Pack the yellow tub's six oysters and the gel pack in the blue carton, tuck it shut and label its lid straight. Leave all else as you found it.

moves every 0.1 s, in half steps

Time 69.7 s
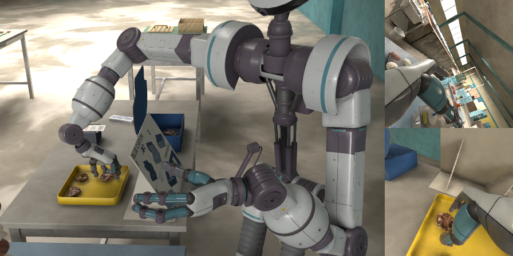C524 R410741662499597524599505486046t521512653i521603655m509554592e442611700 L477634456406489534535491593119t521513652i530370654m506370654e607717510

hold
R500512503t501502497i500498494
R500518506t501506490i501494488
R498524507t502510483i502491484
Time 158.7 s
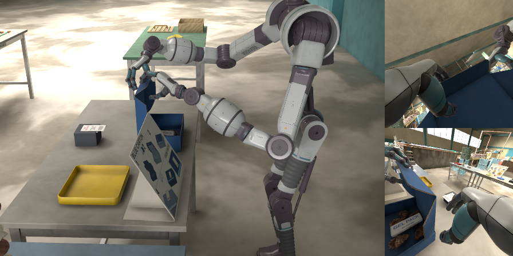C524 R436691814517591462418492444066t522515654i534602655m509601654e552668880 L449674749420547537543588480064t521485653i534401655m509401654e594714669

L500498500
hold
L500496500500500497500
L500486500499500490500
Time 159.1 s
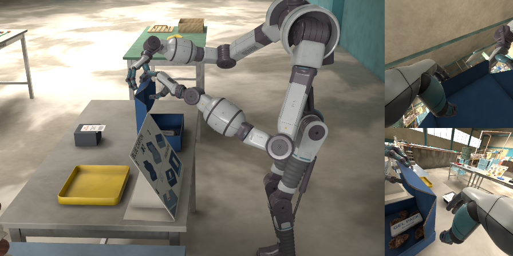C524 R436691814516591462418491444066t522515654i534602655m509601654e552668880 L449673749420547537542588480065t521485653i534399655m509399654e594714669

L503472494498500480500
L506460486496500470500
L509454469496500465500
L511452448494502462500
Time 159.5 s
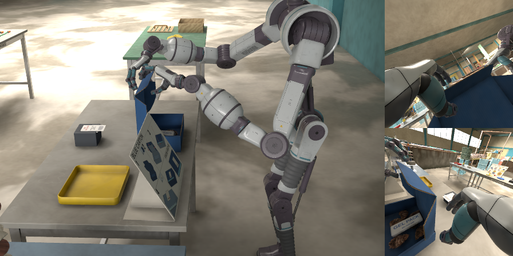C524 R436691814516591462418491444066t522515654i534602655m509601654e552668880 L450666746430562536558579478066t521485653i534399655m509399654e585710664

L508458431492506460500
L506460419494508459500
L497466419494510459500
L483472428492514460500
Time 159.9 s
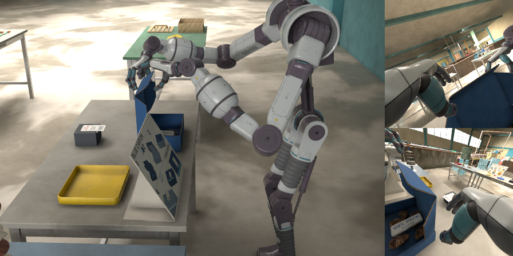C524 R436691814516591462418491444066t522515654i534602655m509601654e552668880 L452660733448578536574562473066t521485653i534399655m509399654e573694644

L462490437492518463500
L439516445494520465500
L427542451496522465500
L426562449498524466500
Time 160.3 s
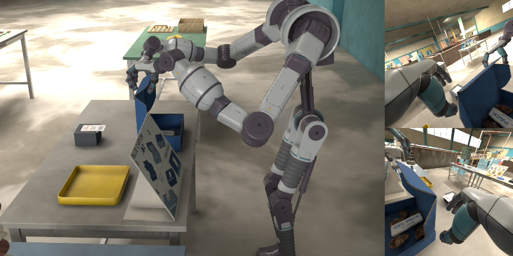C524 R436691814516591462418492444066t522515654i534602655m509601654e553668880 L443662720478590537583537458066t521485653i534399655m509399654e560678635

L433576454499526467500
L443588466499526467500
L454592489501524469500
L467592515499520473500
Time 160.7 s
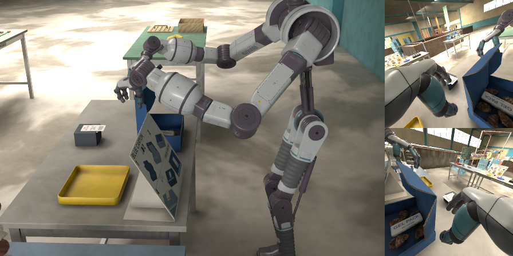C524 R436691814516591462418492444066t522515654i534602655m509601654e552668880 L432678713506592538580518443066t521485653i534399655m509399654e548672640

L480578528499516479500
L490556527497512486500
L495530515497506491500
hold
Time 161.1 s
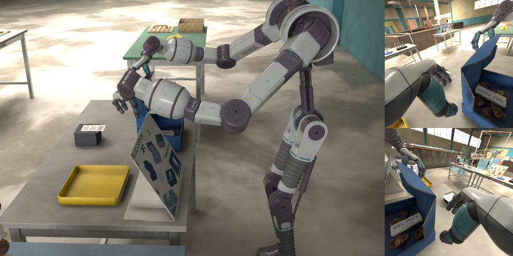C524 R435691814517591462418492444066t522515654i534602655m509601654e552668880 L430690718520591537576509436066t521485653i534399655m509399654e542671648

hold
hold
L500502500
hold
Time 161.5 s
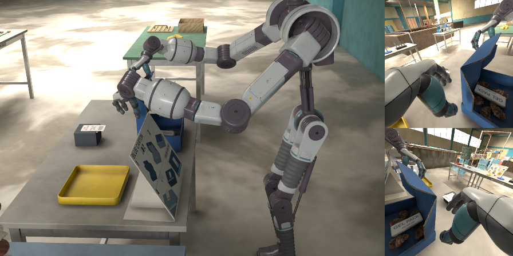C524 R436691814516591462418492444066t522515654i534602655m509601654e553668880 L430691718521591536576508436066t521485653i534399655m509399654e542671648

hold
R506502483 L505500517
R511504465499502499500 L511502534
R518506444 L517502555
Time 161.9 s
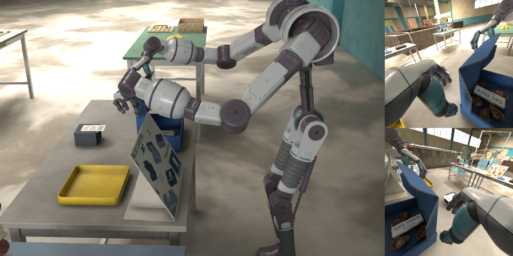C524 R437692811517591462417492444066t522515654i534602655m509601654e553669879 L431691721521591536576508436066t521485653i534399655m509399654e542672649

R519504437 L519502563
R520502434 L523500564
R519502440 L525502554501500501500
R531504451500498506500t500500499 L536504543501502507500t501499500
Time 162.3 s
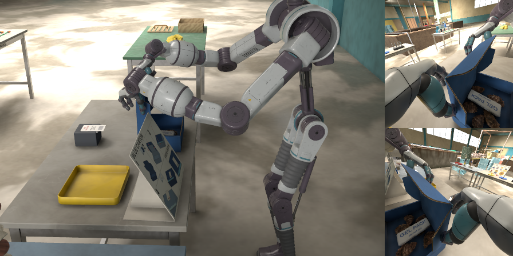C524 R440692798517591462417492444067t521514654i534602655m509601654e553672876 L435691733520591536576508436067t520487653i534399655m509399654e543675652

R545510463498498513500 L550510529503502511500
R558518480498498518500 L562518515503502517500t503498501
R565522490497498523500t502502500 L568524504505502523500
R565530495497498525500t503503500 L565530498508502526500
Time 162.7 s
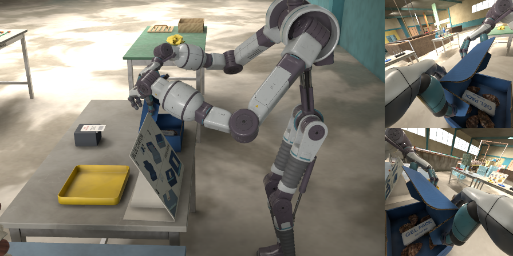C524 R449694793509592462419484443068t519513653i534602655m509601654e563678881 L444694737513592536574516435067t519486653i534399655m509399654e553682648

R562536498495498527500 L562536495508502526500t504498500
R558544500494498528500i500499499 L557542495508502526500
R554550501494498528500t504502501 L552548494508502526500
R547554508494498525500 L547552488508502526500t503498500
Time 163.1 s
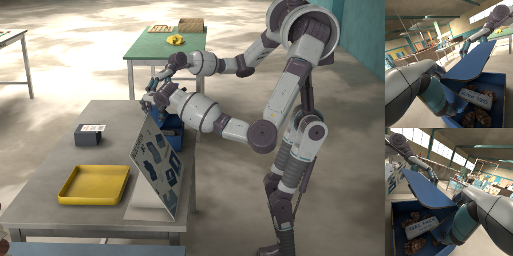C524 R460701793491591459425467443067t520514653i534602655m509601654e582684886 L456701736496591541569532435066t521485653i534398655m509399654e571691641

R539552515494500523500t503502501i500498500 L539552482509500524500
R529546519495500518500 L527546479507500519500
R521536516495500515500 L517536481505500514500
R508520511t502501500i500496500 L507518487i499502500
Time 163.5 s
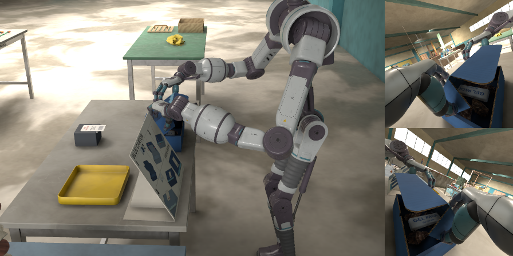C524 R467711796477586455431453445066t522515654i534603654m509601654e595688889 L462710733481587546562547437066t522485653i534397655m509399654e585696639

R503512506500500503500 Li499503500
Ri500496500
Ri499495500 Lt500499500
L500502500t499500500
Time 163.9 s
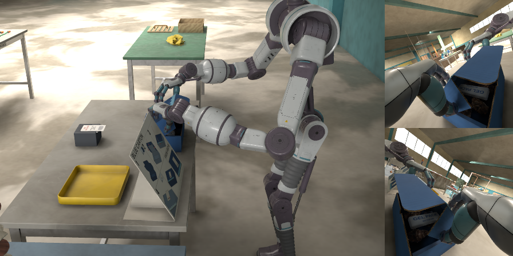C524 R468712796475586455432451445066t523516654i534603654m509601654e596688889 L462711732480586547562548438065t523484653i533398655m509399654e586697638

Rt499500500 Li500503500
R500502500 L500498500t499500500
L496482496496496499500t499501500
Rt499499500i499495501 L492460489489492497500
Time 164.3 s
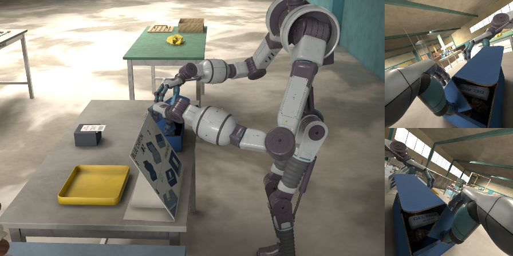C524 R468712796475586455432452445066t522516654i534602654m509601654e596688889 L463711732480586546562548438065t522484653i533399655m509399654e586696638

L491430476482486495500i500500499
L491410473479482495500i500498500
Ri500496500 L494406503477478494500e452480505
L501414544477478494500e434494538
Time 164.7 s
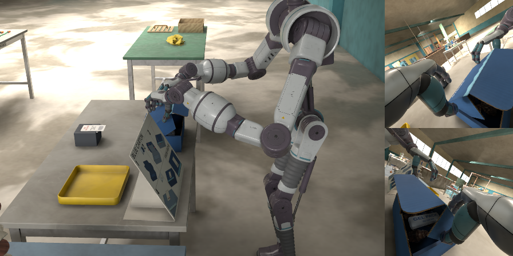C524 R468712796475586455432451445066t522515654i533600655m509601654e596688889 L461695728479593531571536440065t522485653i533399655m509399654e579691635

L508434586479480493500
Ri500497499 L517452606480482491500
Ri500497499 L533470612486480491500
L549480606490474496500
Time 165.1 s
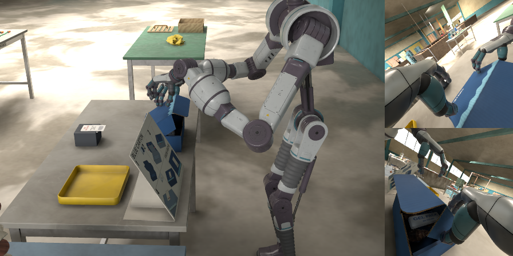C524 R468712796475586455432452445066t522515654i534601655m509601654e596688889 L464684746482597516581524447066t522485653i533399655m509399654e564693650

L565494596494470500500
L566506583497470503500
L548520562497478503500
Ri500497500 L525528540497486503500
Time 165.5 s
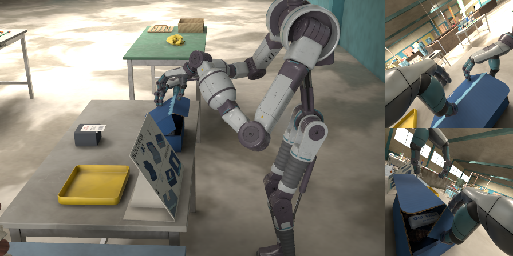C524 R468712796475586455432452445066t522515654i534601654m509601654e596688889 L475684761479597511589524462066t522485653i533399655m509399654e565701667

L512534519
L514536506
L516538499
L516538499501500501500
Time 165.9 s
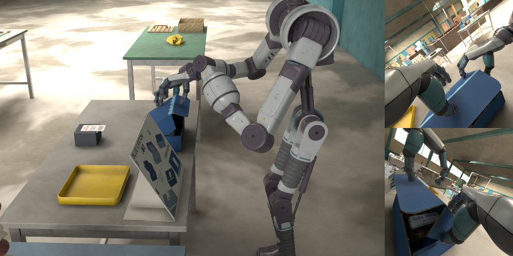C524 R468712796475586455432452445066t522515654i534601655m509601654e596688889 L479692765478597508591524465066t522485653i533399655m509399654e569704668

Ri500498500 L508536500501500504500
L506536500
Ri500501500 L500524500
Ri500502500
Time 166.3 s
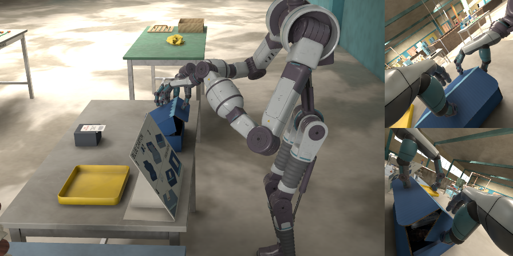C524 R468712796475586455432452445065t522515654i534599655m509601654e596688889 L480698765476597509590525465066t521485653i533399655m509399654e575706667

hold
Ri500502500
hold
R497492503501498499500
R491476508507496496500
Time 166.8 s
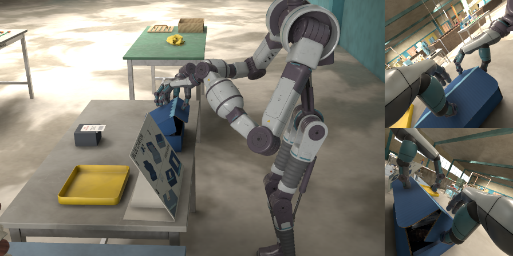C524 R468712796476586455432452444066t522515654i534601655m509601654e596688889 L480698765476597509590525465066t522486653i533399655m509399654e575706667

R480460514514490492500
R463452516520482489500 Lt500499500
R446460513524476488500
R431478503526474489500
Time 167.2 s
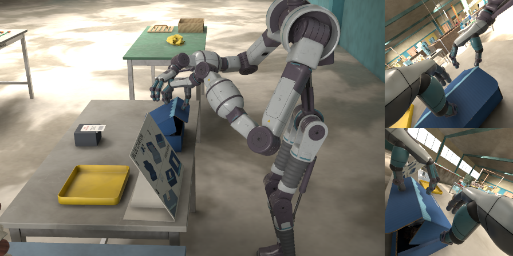C524 R461704800486592465437464432066t522515654i534601655m509601654e581680890 L480698765476597509590526465066t521486653i533399655m509399654e575706667

R424498487526472489500
R421510468528474489500
R422516451528474489500
R425524436528474489500
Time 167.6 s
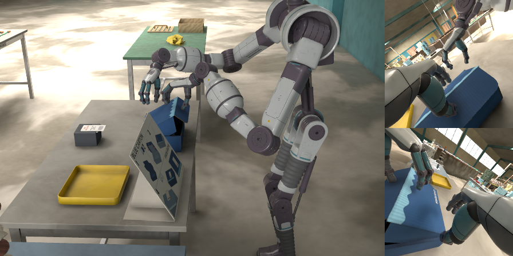C524 R447706795498598481449483415066t522515654i534601655m509601654e557674878 L480699765476597508590525465066t521486653i533399655m509399654e575706667

R428530428528474489500
R431538420530472491500
R439546420527472491500
R453554423524472491500
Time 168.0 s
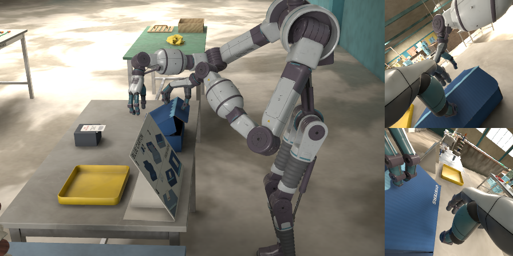C524 R434712782507600498465501406066t522515654i534601655m509601654e533666855 L480699765476597509590525465066t521486653i533399655m509399654e575706667

R477558439519474490500
R502552462513480493500
R516544485507488493500 Lt499499500
R520532498504492496500 Lt498498499
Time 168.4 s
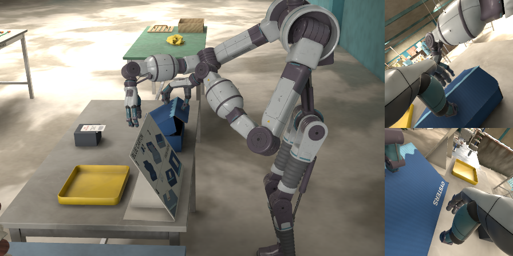C524 R432724772514598512482514403066t522515654i534601655m509601654e525664840 L480699765476597509590525465066t522485653i533399655m509399654e575706667

R514520500
R507510499501498499500
hold
hold
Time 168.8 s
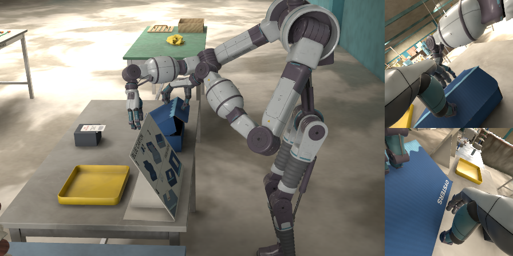C524 R434726772515598513484515402066t522515654i534601655m509601654e526664839 L480699765476597509590525465065t521485653i533399655m509399654e575706667

hold
Lt500499501
Lt500500501
L497508500501500501500
L494520500
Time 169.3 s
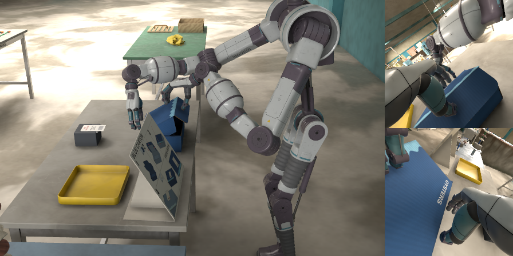C524 R434726772515598513484515402066t522515654i534601655m509601654e526664839 L480699765476597509590526465066t521485653i533399655m509399654e575706667

L490528498501500504500
L486530500503500506500
R500500500 L482528501503500506500
L475524500503502506500
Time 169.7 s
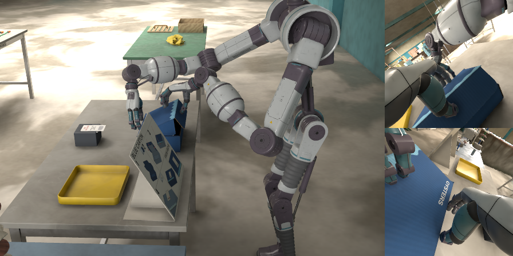C524 R434726772515598513484515402066t522515654i534601654m509601654e526664839 L478704765474596510590528466068t521487653i533399655m509399654e578707666

L475524500501502507500
L484528498503500509500t499495500
L496534499504500510500t499493500
L504534499504500513500t498491500
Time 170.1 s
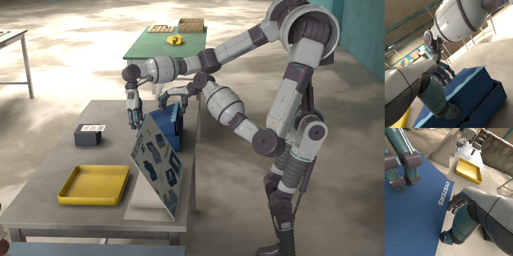C524 R434726772515598513484515403066t521515654i533601654m509601654e526664839 L475709765470595512588532466071t522491653i533399655m509399654e581708665

L509534497504500513500t498489500
L510532499505500514500t498489500
Rt501500499 L507526499504500513500t498488499
Ri502500500
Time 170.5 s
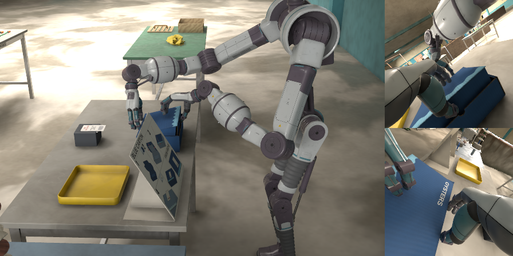C524 R434726772515598513484515403066t521515653i533601654m509601654e526665839 L477714765464592514586539467069t522488653i533399655m509399654e590711664

Lt498489499
hold
hold
Lt499490500
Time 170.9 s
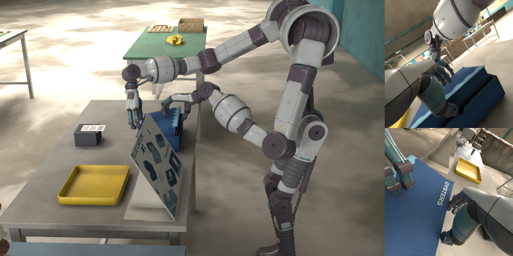C524 R433726772515598513484515403066t521515653i533601654m509601654e526664839 L477715765462591514585540467066t521486653i533399655m509399654e591711663

Ri502499500
Rt502499501 Lt499492500i500498500m500498501
L497498500502502493500t499497500i500495500m500494500
L499496499500502483500t499501500i500491500m500491500e468486495
L500494497499500479500t499507501i500490500m500489500
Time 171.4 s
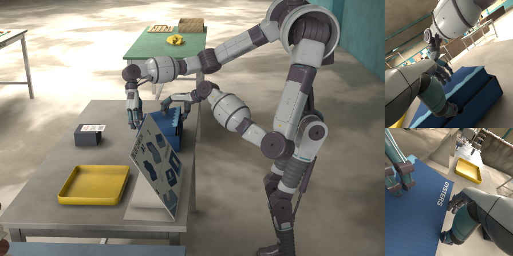C524 R433726772515598513483515403066t521515653i534601654m509601654e526664839 L478714765467593515587536467072t521487653i533394655m509394654e588710663

L501494496498500477500t499512501i500489500m500489500
L506498497498500480500t499514500i500491500m500491500
Rt499501500 L507498499499500484500t500510499m500495500
Ri500500501 L510504499500500489500t501505499
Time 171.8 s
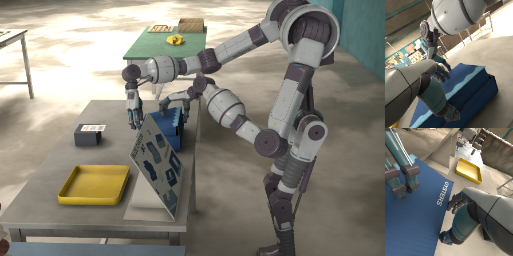C524 R434726772515598513484515403067t522514653i535601654m509601654e526664839 L479714764480597513592523467098t520501654i533382655m509382654e582708664

L509506497500500492500
L511512497
L511518497
L514524497
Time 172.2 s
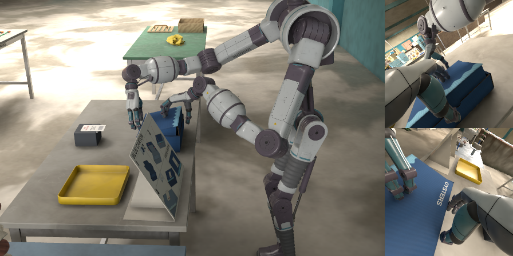C524 R434726772515598513484515402066t522515653i534601655m509601654e526664839 L481716764484598514592520467100t521502653i533382655m509381654e583709664

L514528497
Ri500500499 L511532497i500501500
Ri499500499 L507528499m499504500
L504524499
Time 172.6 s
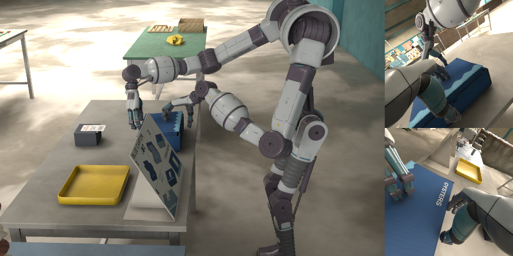C524 R434726772515598513484515402066t522515653i534601655m509601654e526664839 L483721763483598514592520467102t521502653i533382655m509378654e587710663

Ri500501500 L503522500m499505500
L501520499m500506501
L501520499
Lm500506501
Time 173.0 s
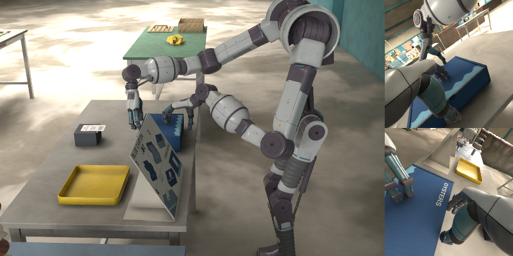C524 R434726772515598513484515402066t522515653i534601655m509601654e526664839 L484724763483598514592521467101t521502653i533382655m509380654e589710663

Lm500506501
hold
hold
R494486500497502506500 L504490499t500496500i500503500m500505500e490496496
R490470504494506511500 L504470499t500493500i500506500m500507500e482494498
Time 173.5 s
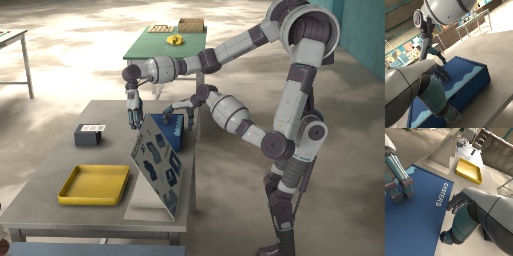C524 R434726772515598513484515402066t522515653i534601655m509601654e526665840 L484725763482597514592521467100t521502653i533382655m509380654e589710662

R488454517493512518500 L487442498497494500500t500490500i500509500m500509500e466492511
R494452534493516524500 L465426501499490504500t500489500i500510500m500509500e451490525
R505464554490520527500e558520594 L436430500497486508500t500489500i500511500m500510500e444490534
R516482571488522528500 L412448498497482511500t500489500i500511500m500511500e441490543
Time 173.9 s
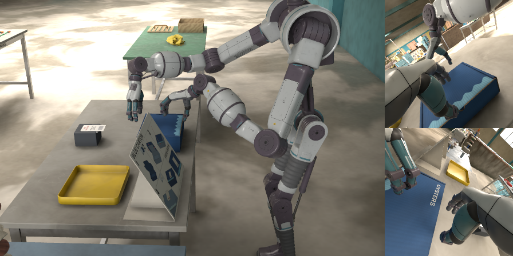C524 R432717777500600507472506404066t522515653i534601655m509601654e533667853 L478711763480597512593523472075t521489653i533395655m509393655e581708666

R523488581490526527500 L397464497497480511500t500490500i500511500m500511500
R525488581491528525500 L393474498498482513500t500490500i500510500m500511500
R527484580491530522500 L390484498498484513500i500505500m500505500
R528482575491530520500 L388494499498484513500t500498500i500504500m500505500
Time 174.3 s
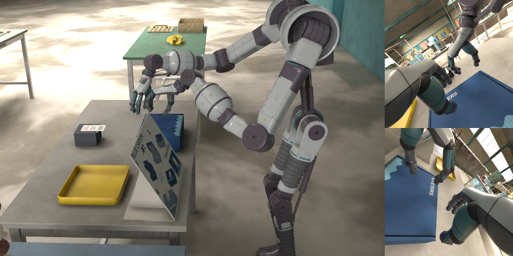C524 R436714793483598502453494412066t522515653i534601655m509601654e550672873 L456705762471596507594530484051t521478653i533407655m509406655e569706675

R527482574490532518500 L388500499498486513500t500498500e451482542
R527484574491532517500 L387504501500488514500t500497499i500504499m500503499e451478536
R526488575493532515500 L388504499500490514500t499500500i500501500m500501500e442466517
R526492573491534514500 L388504499500492514500t500499500e435456507
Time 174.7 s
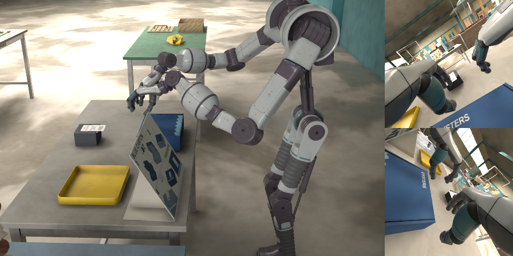C524 R440710806473596501438484423066t522515653i534601655m509601654e567674886 L436705762465593505593536491045t522475653i533410654m509409654e558701683

R523496567490532513500 L387500495500492514500e438456513
R520496558491528511500 L387500495500494514500e444462529
R513498543493522510500 L388500497500494514500e451466539
R508500528496514507500 L390506495500496514500e454466542
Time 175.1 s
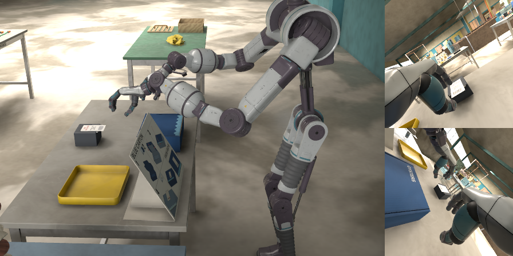C524 R444708820464593502424472441066t521515653i534601655m509601654e580677892 L410705761456590502590544496046t521475653i533409655m509409655e546692688

R504502513 L401520495500496514500e464472543
R500500506500502500500 L417536494500496514500e475482541
L452544496500498511500e492496527
L483542500500500508500
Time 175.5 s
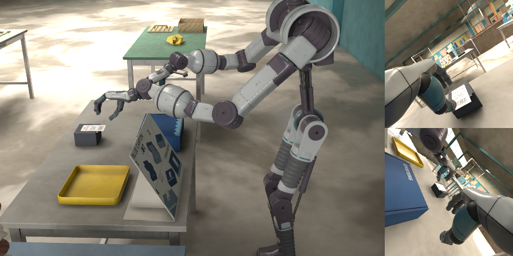C524 R445709822463593502423471443066t522515653i534601655m509601654e582678893 L394709761450586500586550498046t521475653i533409655m509409655e539688696

L499522499
L503510500
L501504499501500501500
hold
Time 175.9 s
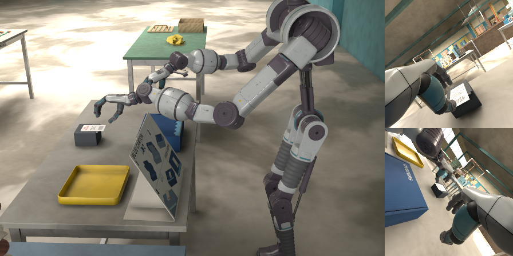C524 R445708822463593502423471443066t522515653i534601655m509601654e582678893 L393713761447585501585553498046t521475653i533409655m509409655e541689696

hold
hold
L499514501
L499530501
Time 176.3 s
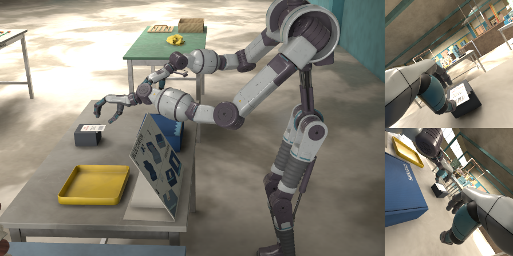C524 R445708822463593502423471443066t522515653i534601655m509601654e582678893 L393714761447585501585553498046t521475653i533409655m509409655e541689696

L497548503
L494552503
L486548503
L479538501
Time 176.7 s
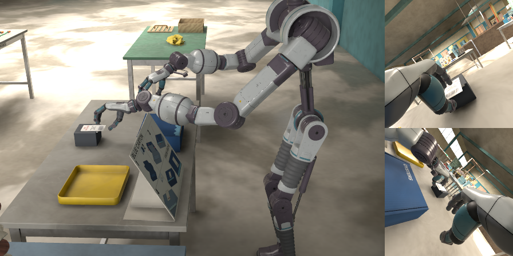C524 R445708822463593502423471443066t522515653i534601655m509601654e582678893 L391724761447585501585553498046t521475653i533409655m509409655e542690700

L470520501
L469508502
L470502501
L476502501
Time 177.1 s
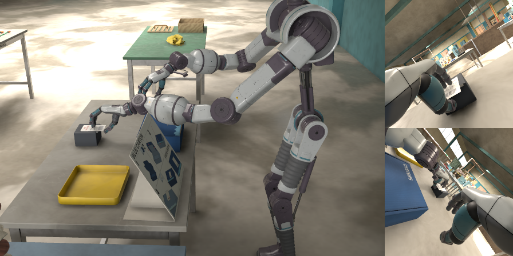C524 R445708822463593502423471443066t522515653i534601655m509601654e582678892 L386727761447585501585553498046t521475653i533409655m509409655e538686705

L486502500
hold
L499498499
hold
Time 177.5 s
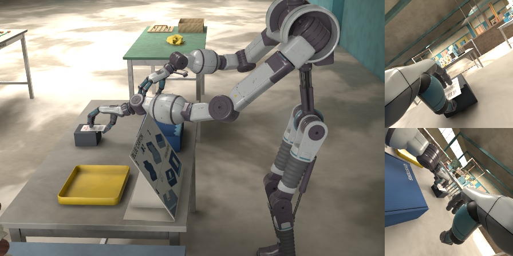C524 R445709822463593502423471443066t522515653i534601655m509601654e582678892 L384727762447585501585553498046t521475653i533409655m509409655e536684706

hold
L503500500t500497500i500504500m500504500
L506498500t500495500i500506500m500505500
L507496499m500505500
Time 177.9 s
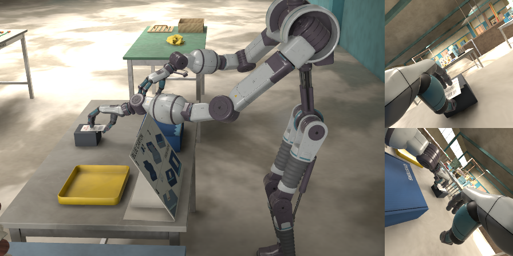C524 R445708822463593502423471443066t522515653i534601655m509601654e582678892 L384727762447585501585553498043t521474653i533411655m509411655e537685706

L507496499t500496500i500506500m500505500
L506496500t500496500i500506500m500505500
L507498502t500496500i500506500m500505500
L507496502t500496500i500506500m500505500
